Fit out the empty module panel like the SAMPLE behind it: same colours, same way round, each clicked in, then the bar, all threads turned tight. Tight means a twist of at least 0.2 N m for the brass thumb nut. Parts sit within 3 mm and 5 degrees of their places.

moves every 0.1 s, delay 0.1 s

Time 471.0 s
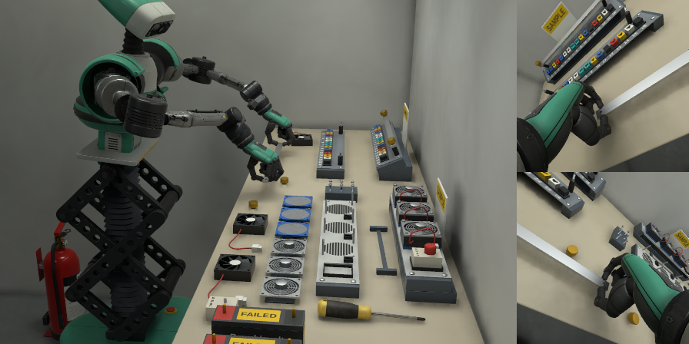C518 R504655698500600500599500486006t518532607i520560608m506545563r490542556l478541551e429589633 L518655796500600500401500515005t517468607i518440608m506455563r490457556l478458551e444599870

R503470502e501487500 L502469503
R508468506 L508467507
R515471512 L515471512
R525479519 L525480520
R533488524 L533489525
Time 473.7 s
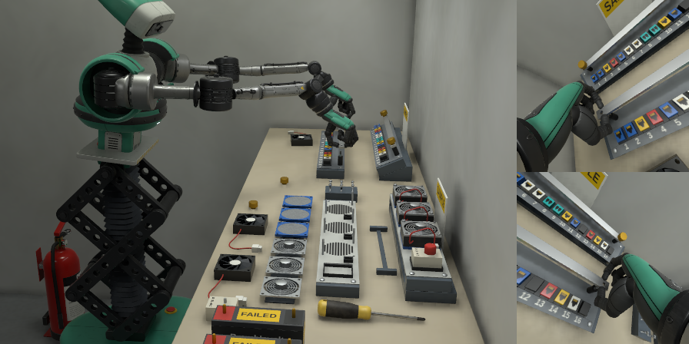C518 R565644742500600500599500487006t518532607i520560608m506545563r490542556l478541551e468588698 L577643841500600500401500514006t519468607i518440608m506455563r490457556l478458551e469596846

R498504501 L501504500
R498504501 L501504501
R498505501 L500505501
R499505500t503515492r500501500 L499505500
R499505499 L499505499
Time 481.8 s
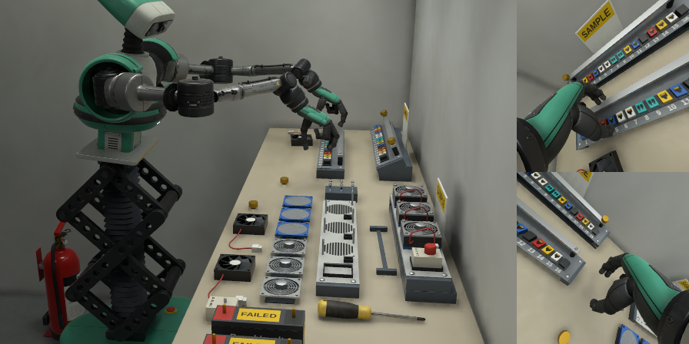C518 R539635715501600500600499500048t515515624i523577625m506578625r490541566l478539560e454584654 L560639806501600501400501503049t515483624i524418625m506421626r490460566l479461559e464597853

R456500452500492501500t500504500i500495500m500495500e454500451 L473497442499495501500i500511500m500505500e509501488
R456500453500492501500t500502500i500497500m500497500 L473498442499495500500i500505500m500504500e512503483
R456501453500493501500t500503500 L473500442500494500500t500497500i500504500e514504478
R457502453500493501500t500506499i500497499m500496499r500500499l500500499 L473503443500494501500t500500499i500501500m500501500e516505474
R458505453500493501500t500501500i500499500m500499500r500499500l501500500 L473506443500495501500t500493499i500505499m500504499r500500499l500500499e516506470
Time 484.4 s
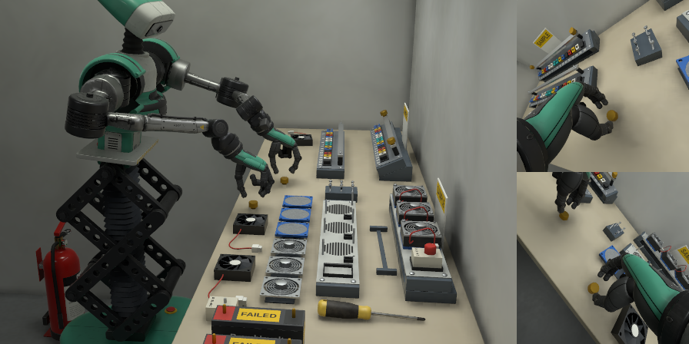C518 R494655667500600500597500526035t515522624i523572626m506572626r490540566l479539559e396587625 L518654719500600500403500475034t515478624i524429625m506428625r490460566l478461559e476608797

R500512501 L500513500
R500508500 L500508500
R500504500 L500505500
hold
hold
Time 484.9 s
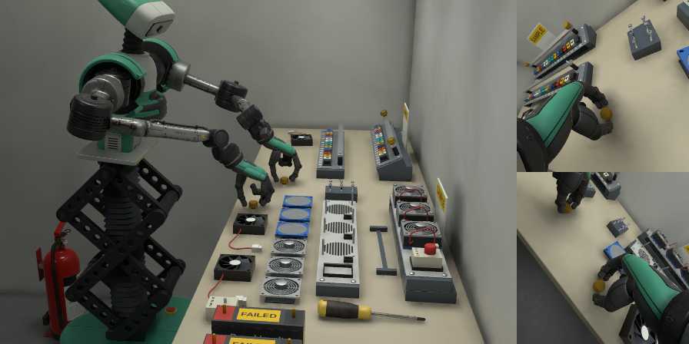C518 R494660667500600500597500526035t515522624i523572626m506572626r490540566l479539559e397588625 L518660718500600500403500475034t515478624i524429625m506428625r490460566l478461559e475610797

hold
Rt500504501i500493500m500495500 Lt500496500i500504500m500504500
hold
Rt500505500i500493500m500494500 Li500505500m500504500
Rt500506500i500493500m500494500 Lt500497500i500505500m500504500
Rt500506500i500493500m500494500 Lt500497500i500505500m500504500
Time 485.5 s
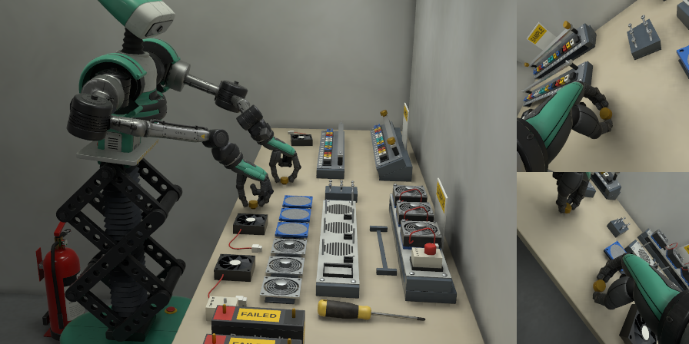C518 R494660667500600500597500526024t515526625i523564626m506566626r490540566l479539559e397588625 L518659718500600500403500475026t515474624i524433625m506432625r490460566l478461559e475610797

Rt500501500i500497500m500494500 Li500505500m500504500
Rt500500499i500499499m500494499 Lt500497500i500505500m500504500
Rt501509498i499494498m500498499r500500499 Lt500501500i500499500m500505500
Rt501517495i499491497m500496497r500500497l500501498 Li500501500m499500500
Rt501520495i499490497m500495497l500500497 Lt501492499i499504499m500502499r500500499l501499499
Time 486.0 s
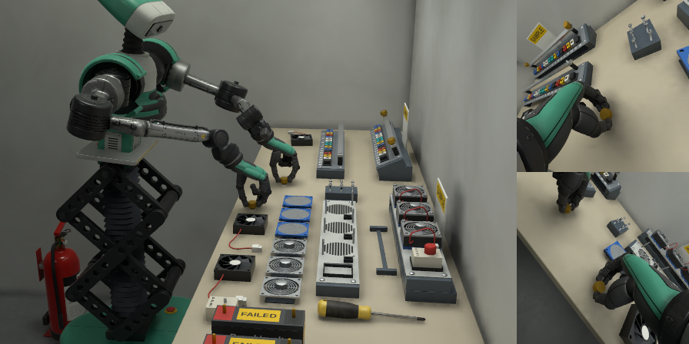C518 R494660667500600500597500526019t515527625i524561626m506561626r490540566l479539559e397588625 L518659719500600500403500475021t515474624i524437626m506438626r490460566l478461559e475610797

R500500500r500500497 Lt501485497i499508498m500504498r500500497l501499497
Rm500493497r500500497l501500497 Lt501487497i499506498
R500498500r500500497 L499497500t501487496i499507497m500506497r500500497l501500497
R499494500t503516495r500500497l501501498 L499493500r500500497l500500498
R500486502500499500500r500500497l500500498 L500486502500499500500t501487496i499507498r500500497l500500498
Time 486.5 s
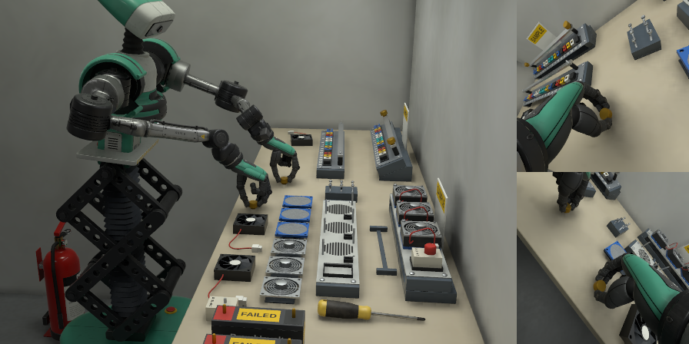C518 R494660667500600500597500526017t514529624i525561626m507562625r490540561l479539555e397588625 L518659718500600500403500475018t515471624i524439625m507437625r490460563l479461556e476610797

R500478505500497500500 L500478506500498500500r500500497l500500498e504489505
R502469510500492500500i497490497r500501497l500500498 L500470514500496500500t501485496i499508498m499507498r500500497l500499498
R504461517500487500500t502518495i497489497m499492497l500501498 L501464524500492500500t502483495i498509497m499508497l500499498
R505458525500481500500t502520494i497488496m499491496 L501465535500489500500t502482495m499509497r500499497l500499498e506483524
R506458532499475500500t502522493i497487495r500501499l500501499 L502467544500486500500t502481494i498510497m500510496l500499498e508472531
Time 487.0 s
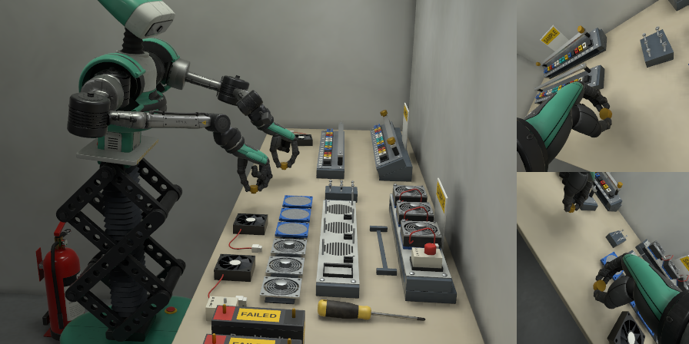C518 R495645673500600500592500539017t515529624i524561626m506561625r490541557l479540552e399586625 L518645726500600500406500466017t515471624i524439625m506437625r491460559l479460553e478603803

R508464537499470500500m500491496l500501499 L502475551500483501500e506466537
R509473541500467501500r499501499 L502484556500481501500r499499499l500499499e502467540
R511483545500464501500r499501499l500501500 L503491559500481500500e498466541
R511493548500462500500e552497516 L503497561501480501500e494465541
R511498550500461500500 L502499562500479501500r500498499e491465538
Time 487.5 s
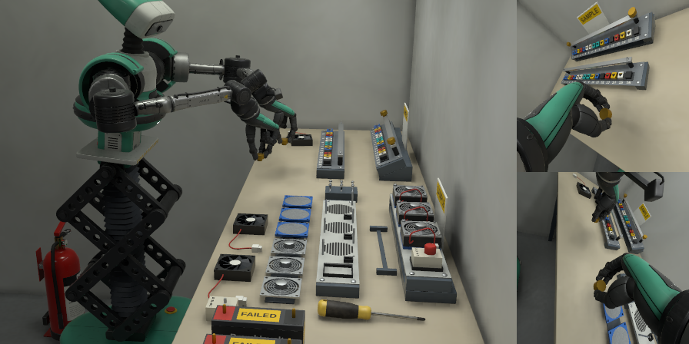C518 R500630693499600499555501583016t515529624i524561626m506561625r490542556l478542551e421584629 L520636754501600499421500439017t515470624i524440625m507438625r490459556l478458551e479586824

R511499550500460500500 L502500562500479501500e487463536
R511500550501460500500 L502500563500479501500e485470533
R511500550501460499500 L503499563500479501500e483487535
R511500551500460499500 L502500562501480501500e483498533
R511500551500460499500 L502500562501480500500
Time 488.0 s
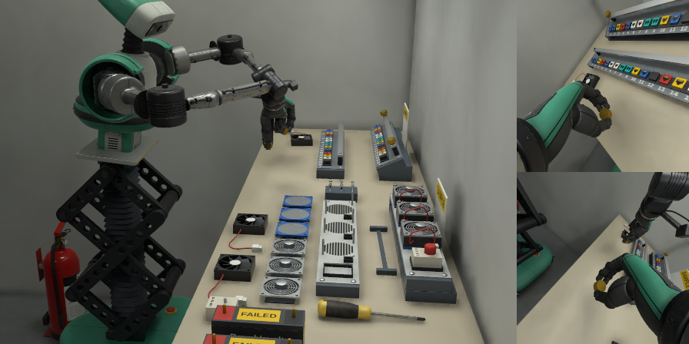C518 R507630719499600500486500599016t515529624i524561626m506561625r490542556l478542551e450585649 L522636786500600499449499414017t515470624i524440625m507438625r490457556l478458551e471575843

R511500551500460499500 L502500562501480500500
R511500551500460499500 L503500562500480500500
R511500549500462499500 L503499562500479500500e481502524
R510500544499465499500 L502500561500479500500e482502521
R508499535499472499500 L501499558501481501500e483502518
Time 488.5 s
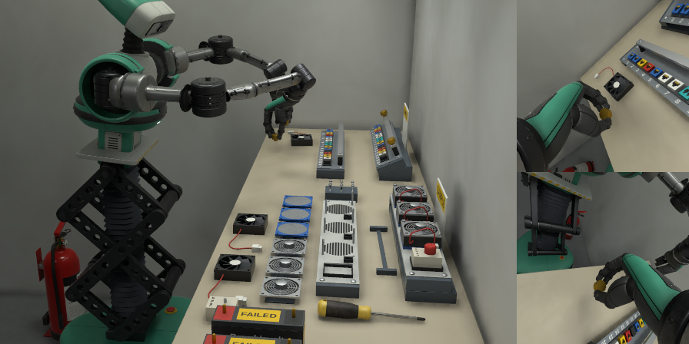C518 R513631745499600501425499566016t515529624i524561626m506561625r490542556l478542551e468586689 L524636819500600499484499401017t515470624i524440625m507438625r490457556l478458551e461577857

R505499524500481499500 L501499553501483501500e486503514
R503499513500489499500 L502498542501486500500e489501510
R501501504 L501500529500490500500
L500499516500494500500
L500499506
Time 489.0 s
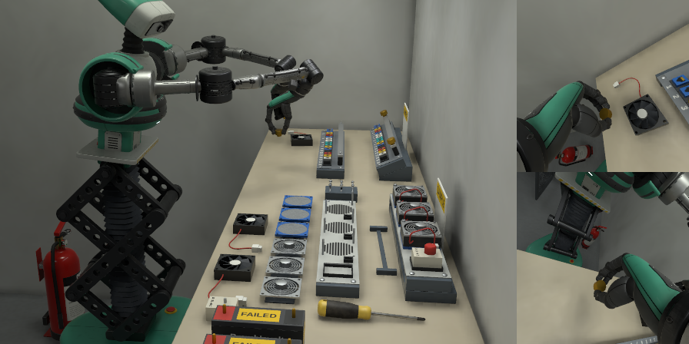C518 R515631755500600500410500545016t515529624i524561626m506561625r490542556l478542551e468584706 L525636841500600499509499400017t515470624i524440625m507438625r490457556l478458551e456578862

hold
R500499500 Lt503481494
hold
hold
B501500500
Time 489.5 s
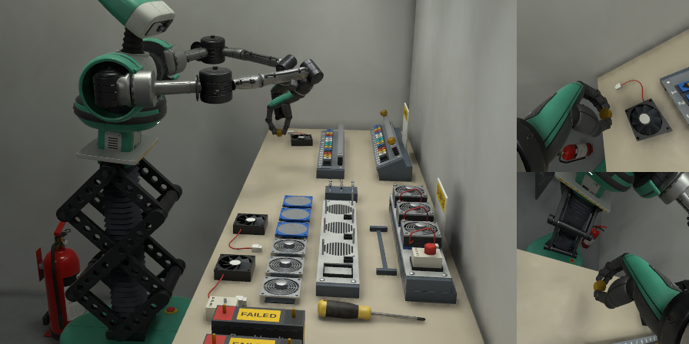C518 R515631754500600500411500545016t515529624i524561626m506561625r490542556l478542551e468584706 L525636842500600499510499401017t515471624i524440625m507438625r490457556l478458551e456578862

B505500500
B511499499
B517498499
R503501499500500501500 B523498499
B527498499
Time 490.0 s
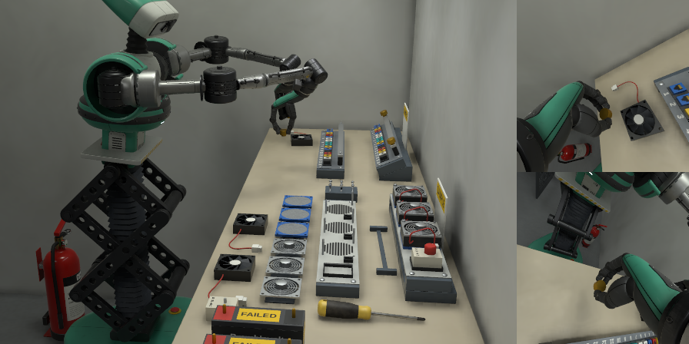C518 R521630753500600500411500545016t515529624i524561626m506561625r490542556l478542551e474584705 L531636840500600499510499400017t515471624i524440625m507438625r490457556l478458551e463578861

B531497498
B534497498
R499499500 B536497499
B537497499
B538497498
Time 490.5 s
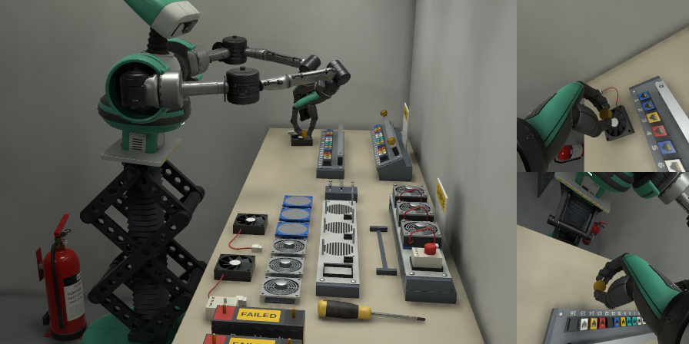C518 R539630749500600500411500545016t515529624i524561626m506561625r490542556l478542551e492584701 L550636836500600499509499400017t515471624i524440625m507438625r490457556l478458551e481578857

B538497498
B536497498
B533497498
B530497498
B526498499
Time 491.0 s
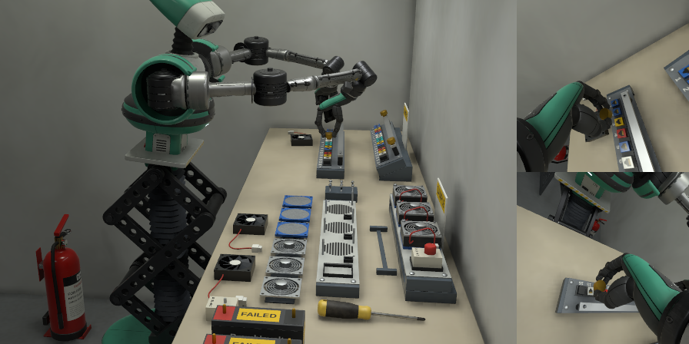C518 R557631744499600500411500546016t515529624i524561626m506561625r490542556l478542551e509584697 L569636831499600499508500400017t515471624i524440625m507438625r490457556l478458551e500578853

B521498500
B515499500
B510499499
hold
hold
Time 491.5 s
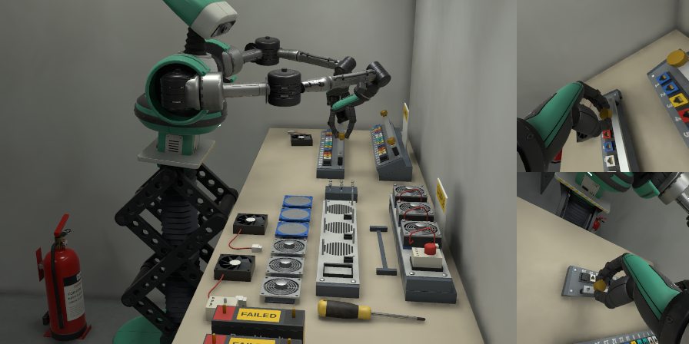C518 R565631742499600500411500546016t515529624i524561626m506561625r490542556l478542551e516584695 L576636829499600499508500400017t515471624i524440625m507438625r490457556l478458551e507578851

hold
hold
hold
hold
R500504500 L504499504500499500500
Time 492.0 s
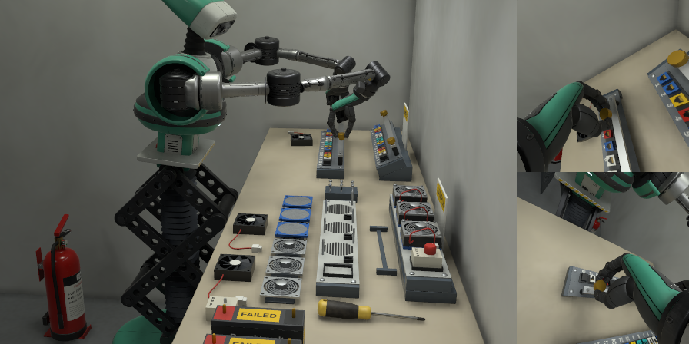C518 R564631742500600500411500546016t515529624i524561626m506561625r490542556l478542551e516584695 L576636829500600499508499400017t515471624i524440625m507438625r490457556l478458551e507578851

R499508500 L509499509500496500500
R499511500 L516499517500492500500
R501511499 L520500523500489500500
R501511499 L515501525500484500500
R500510500 L506501522501481500500
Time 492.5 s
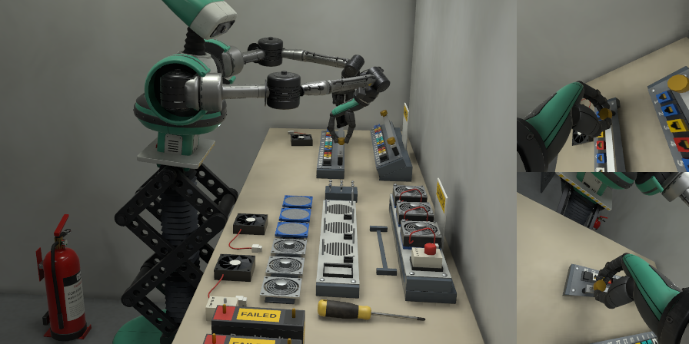C518 R564635742500600500411500546016t515529624i524561626m506561625r490542556l478542551e516586695 L583636837499600499521499402017t515471624i524440625m507438625r490457556l478458551e510579848

R499506500 L494501514501480499500
L485501505501482499500
L483501500501487500500
L485502497500493500500
L491501497500497500500
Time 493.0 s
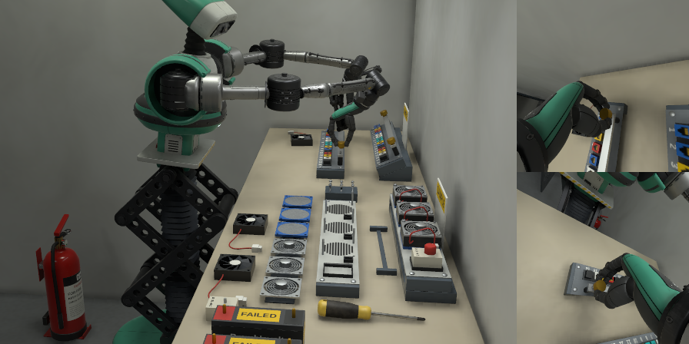C518 R564637742500600500411500546016t515529624i524561626m506561625r490542556l478542551e516587695 L578637842500600500550500413017t515471624i524440625m507438625r490457556l478458551e511581848

hold
hold
hold
R500502500499500501500 L501502499501500500500
R499504501498500503500 L502505499
R499506501497500503500 L502507499502500500500e502499497
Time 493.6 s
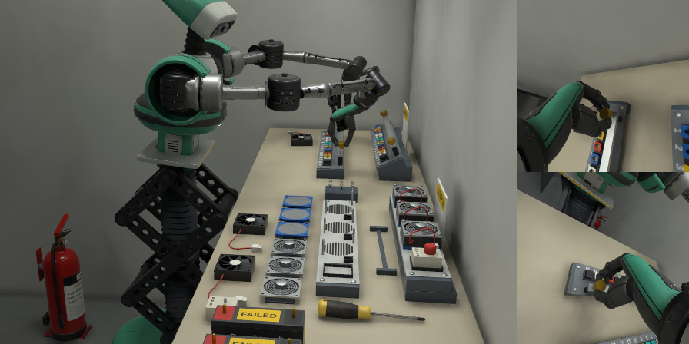C518 R564638742498600499411499546016t515529624i524561626m506561625r490542556l478542551e516588698 L577638841500600501550501414017t515471624i524440625m507438625r490457556l478458551e511581847

R499505501498500502500 L501506500
R499505500 L500504500501500499500
R500504499 L500504500
R500504500 L500504499
R500503500 L500503499
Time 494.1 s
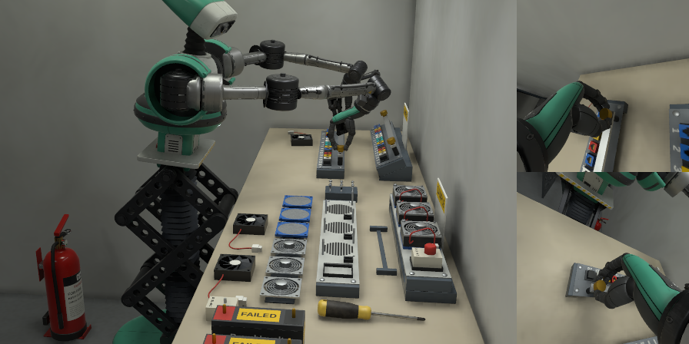C518 R564641742496600497411497546016t515530624i524561626m506561625r490542556l478542551e515589703 L578641841501600503550502414017t515470624i524440625m507438625r490457556l478458551e512582847

hold
hold
R501502500500506500500t501520494i498488496r500501500 L500502500500506500500t503482495m499509497
R501502500500513500500t501519495m500492497 L500502500500513500500t503484495i498509497m499508497
R501502500500524500500t501518495i498489497 L501502500500524500500
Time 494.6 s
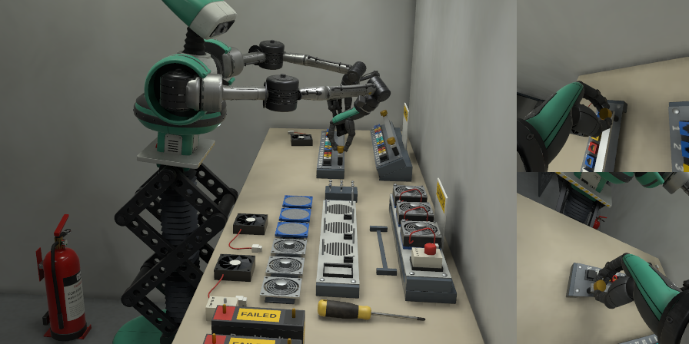C518 R564641742496600497416498554017t515529625i524560626m506561625r490543556l478542551e516590697 L578641841502600503543502410017t516471624i524439625m506438625r490457556l478458551e510581848

R501502500500535500500t502517495e502506439 L501502500500534500500t501485495m500507497
R500502500501546500500m500493497 L501502500500544500500t500485496
R500502499501554500500e489504425 L501502500500551500500i499508497m500506498
R500502499501559501500 L501502500500554500500t501485496
R500501500501559501500t502516495i498490496e481490442 L500502500500553500500i499507498
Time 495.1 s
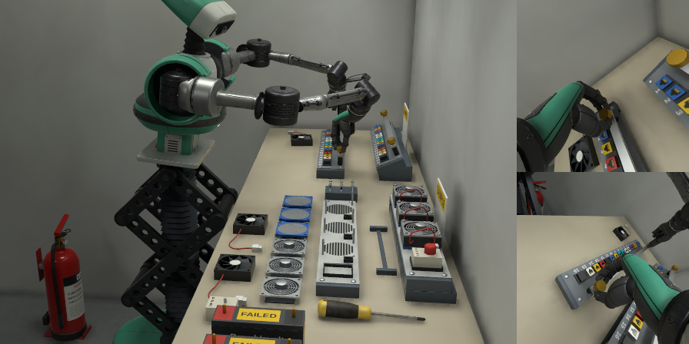C518 R564642742495600500482499598017t514529625i524560626m507562625r490543556l478542551e512591664 L578641841503600501467501406017t515471624i524440625m506438625r490457556l478458551e495582860

R500501500502553500500e483478457 L500502500501548500500
R499501500502545500500 L500502500501542499500
R499501500502541500500 L500502500500538499500
R499501500501539501500e494470493 L500502500500536500500
R499502501501538501500t505516496i498491497e498482499 L500502500500536500500
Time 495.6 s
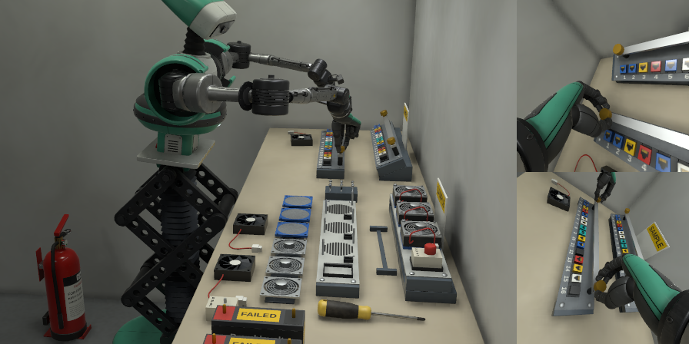C518 R564642742498600505561497579017t513529624i525560626m507562625r490543556l478542551e506578650 L578641841502600499411502454017t516471624i524439625m506438625r490457556l478458551e478585868

R499502501500537501500e501503501 L501502500500535500500
R499502500500539500500 L500502500500536500500
R499502501500543500500 L500502500500540500500t501486496
R499502501500546501500 L500503501499543500500
R499502501500547501500 L500503501499543500500
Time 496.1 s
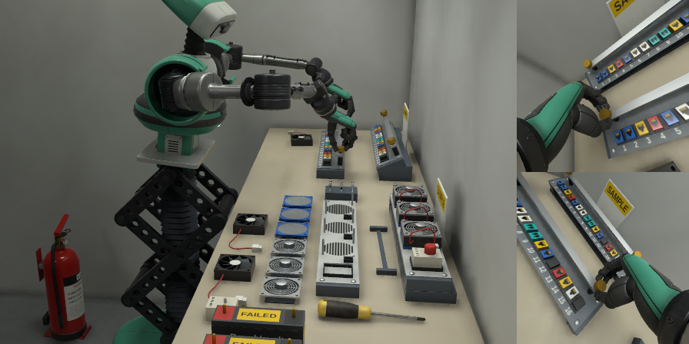C518 R564642742501600506596497526017t514530624i525560626m507562625r490543556l478542551e507579653 L578641840501600498401501512017t516471624i524440625m506438625r490457556l478458551e472586869

R499502501500548500500 L500503500500543500500
R499502501499549500500e515504545 L500503500500545500500
R500502501499553501500 L500503501499549500500e533494491
R500503501500557501500 L500503501499553500500
R500503501500560501500e506511556 L501502500500555500500
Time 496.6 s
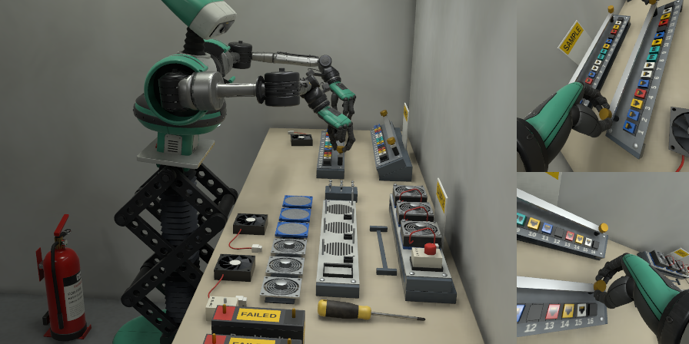C518 R564642742506600503574497432017t515529625i525560626m507562625r490543556l478542551e516582677 L577641841499600498449501586017t516471624i524439625m506438625r490457556l478458551e486584865

R500503501500558501500 L501503500500557500500t499486496
R500503501499548501500e499509544 L501503500499557500500e559500461
R500502501499534501500e497501531 L501503500499554500500
R500500501500518501500 L501502500500545500500
R500498501t505516496i497489497 L501502499500533501500
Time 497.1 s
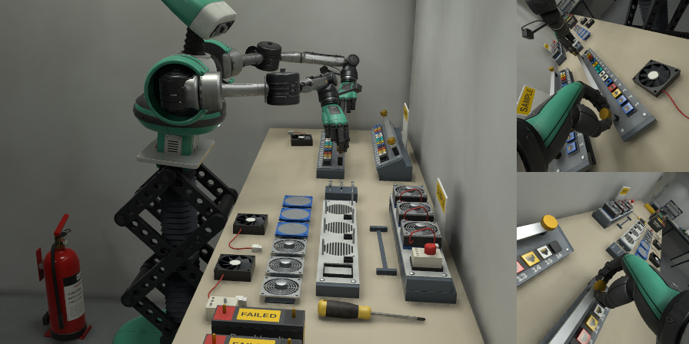C518 R564641742506600498511497401017t515529625i525560626m507562625r490543556l478542551e516585695 L577641841498600498534502594017t516471624i524439625m506438625r490457556l478458551e508583850

R500497501 L500501499501518501500
R500495501e500493501 L500499499
L500497500
L500495500
hold
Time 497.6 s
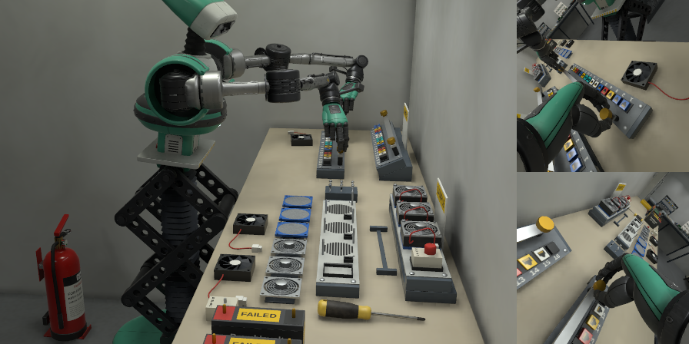C518 R564641742506600498509497400017t516530625i524561626m507562625r490543556l478542551e516583696 L577641841497600500553502584017t516471624i524439626m506438625r490457556l478458551e516584842

hold
R502497499500499501500t504515496i498489496m499492497 L501497497t499487496
R512500495501492503500t502507498i499495498m500496498 L507499488500493498500t499494499i499504499m500503499
R522502493502485505500t501500500i500501500m501500500 L514502481500485497500t499500500i500499500m500499500
R521502505501482503500t502500500m501501500 L521503492500481497500t498498500m500498501
R508503518500482502500t500499500i501506501m500503500e499505509 L521503510500482499500i500499500
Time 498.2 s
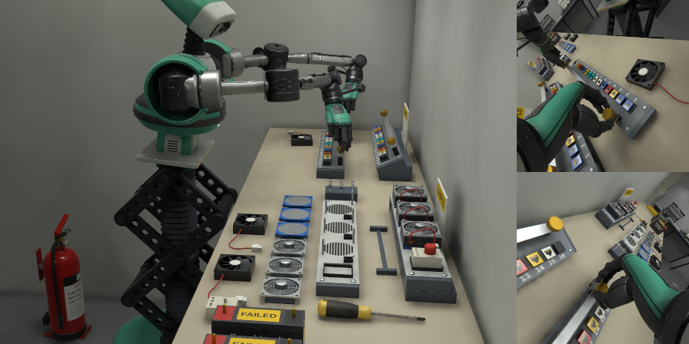C518 R569641741501600500523499403016t516529625i524559626m507562625r490543556l478542551e516583696 L580641838500600500541501591020t516474625i524439626m506439625r490457556l478458551e516585842

R489502516500485501500t499500500i500505500m500501500r500500503l500500502e500506496 L503501519500486500500i500497500m500499500r500501502l500501501
R475500504500490500500i500503499r500500504l501498505 L483499518500491500500t500498500i500498500r500503503l501503503
R468498496500493499500i499501499m500499500r500499503l500499503 L471498516500493499500r500501505l500501504
R469499486500493500500t500501500r500499502l500499502 L464499507501493500500i501503499r500500504
R475499477500492501500i499498500m498490498r500500502l500500502 L462499496501491500500i500512498r500500504l500500503e451494538
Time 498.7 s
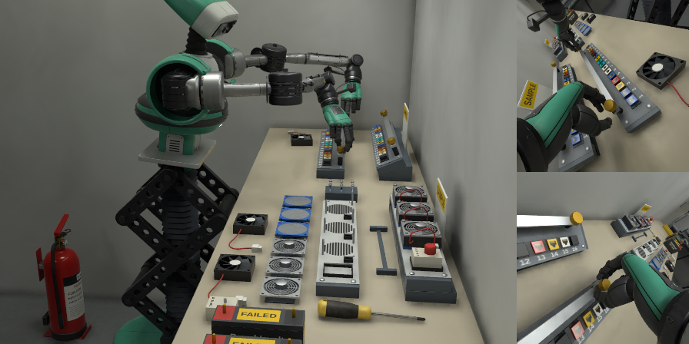C518 R563642743501600500543499410025t515529625i525570626m508569627r490542560l478540555e517584687 L579642843500600500522500598024t515470624i524426627m506435626r490459560l478460554e505584854

R497499480500491501500i499492499r500500502 L480500486500490500500i499510498r500501503e471495521
R523499491500490501500i500497500m500499500r500500502 L510500478499490500500i500502500m500505499r500500502l501501502
R536501509500490501500m500501500r500500502l500500502 L534500486499490501500i500499500m500501500r500500502
R533502526500490501500t500501500 L543502502500490501500r500500502l500500502
R514501528500490499500r500500502e501507522 L530501515499490499500l500500502
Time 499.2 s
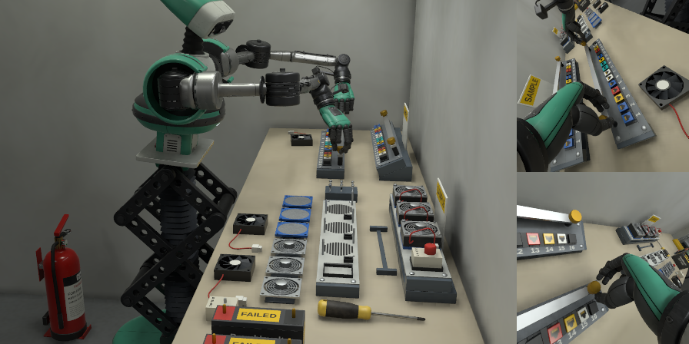C518 R566642741499600500559501419025t507522625i524563626m506562625r490542563l478540557e516583687 L578641839499600500503500600023t526476625i524438625m506437625r490459564l479461557e504583854

R489501518500490499500t506508499r500499501l501499501e501507503 L504502521500490499500t490492498
R471500497500490499500t501502499r500499501 L475499516501489499500t498498499
R465497476500491499500r500499501 L457496500500490499500r500500501
R475499467500491501500l501500501 L458498486500491501500
R495499472500490501500m499493497r500499501 L477498478500490500500i500510498
